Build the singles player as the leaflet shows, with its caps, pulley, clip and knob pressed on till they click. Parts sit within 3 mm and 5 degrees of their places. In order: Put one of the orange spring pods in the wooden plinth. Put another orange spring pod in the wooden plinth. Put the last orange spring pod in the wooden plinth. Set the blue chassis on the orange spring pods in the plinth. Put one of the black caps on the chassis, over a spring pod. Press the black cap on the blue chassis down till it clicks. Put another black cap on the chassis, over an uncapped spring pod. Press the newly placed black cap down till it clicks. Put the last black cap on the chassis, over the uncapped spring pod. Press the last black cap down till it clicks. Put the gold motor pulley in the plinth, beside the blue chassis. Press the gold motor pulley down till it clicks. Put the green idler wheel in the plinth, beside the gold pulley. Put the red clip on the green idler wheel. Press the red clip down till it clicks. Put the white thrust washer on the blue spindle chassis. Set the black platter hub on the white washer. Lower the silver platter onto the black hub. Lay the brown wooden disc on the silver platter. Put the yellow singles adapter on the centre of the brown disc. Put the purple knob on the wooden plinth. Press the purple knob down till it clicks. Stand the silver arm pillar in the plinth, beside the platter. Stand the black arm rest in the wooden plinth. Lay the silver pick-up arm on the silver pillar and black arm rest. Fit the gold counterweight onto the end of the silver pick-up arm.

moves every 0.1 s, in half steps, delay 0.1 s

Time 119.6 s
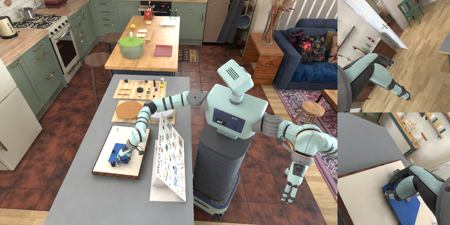C543 R441755423502600501403502476022t512522604i520556605m505557605e473721502 L608674341500600500537500593081t513510603i518411604m503410605e679668382

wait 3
R501494503
R501482503
R502472505t500503500i500497500m500496500
R502476505t500505500i500495500m500495500
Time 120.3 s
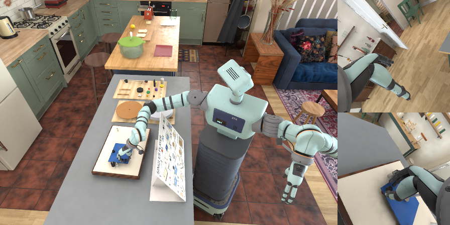C543 R441753423502600501403502476021t513522604i520556605m505556605e473720502 L608674341500600500537500593081t513510603i518411604m503410605e679668382

Ri500495500m500494500
R502496501t500504500i500495500m500494500
R502500501t500504500i500495500m500494500
R502502501i500494500m500494500
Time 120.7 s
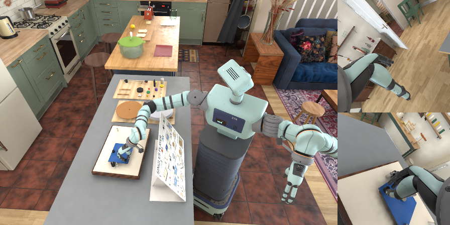C543 R441751423502600501403502476009t513527604i520550606m505549606e472719502 L608674341500600500537500593081t513510603i518411604m503410605e679668382

R502502501t500504500i500494499m500494499
R501502503t500504500i500494499
R501506503t500504500
R502510501t500504500i500498500
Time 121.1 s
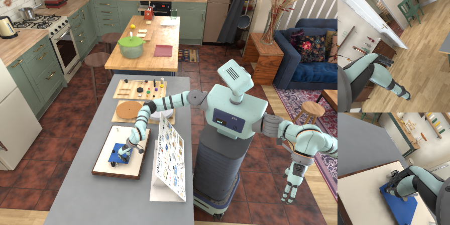C543 R441752423502600501403502476000t513532604i520543605m505542605e472719502 L608674341500600500537500593081t513510603i518411604m503410605e679668381

R502512501t500504500
R502516501t500502499
R501520503t501506497i499498499m500499500
hold
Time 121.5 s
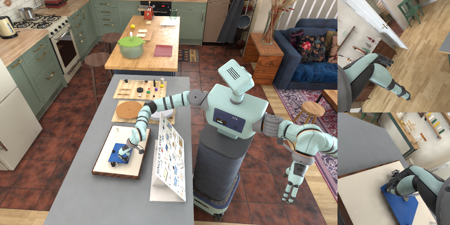C543 R441753423502600501403502476000t513533605i520542605m505540603e473720502 L609674341499600500537500593081t513510603i518411604m503410605e679668381

R499518502t501507498i499497499
Rt501508498m500500501
Rt501509497i499496498
R496514503
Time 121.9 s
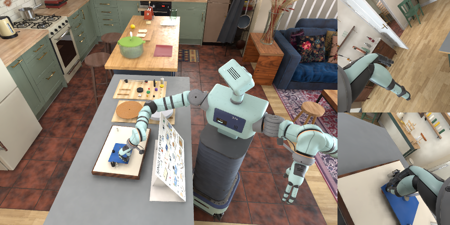C543 R441753423502600501403502476000t513534604i520542605m505539602e473720502 L609674341499600500537500593081t513510603i518411604m503410605e679668381

R496504503
R496488503
R495462504500504500500t501509497m500499500 L496496503
R494436511499506502500m500499499
